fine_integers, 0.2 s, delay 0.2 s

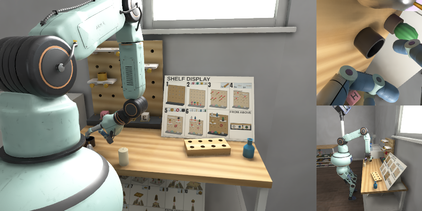R 405 91 57, 18 76 -63, 13 61 78, 63, tips 0 28 103, 39 22 147, -39 22 147. Base. Camera -424 -311 502, 93 15 -33, 15 -99 -2
40480,9110,5692,2989,27221,13040,6317,0,2847,10251,3936,2238,14698,-3905,2236,14718,0,0,0

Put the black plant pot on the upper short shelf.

40549,9636,4944,2980,27295,13002,6363,0,2851,10245,3938,2244,14692,-3947,2209,14714,2,2,0
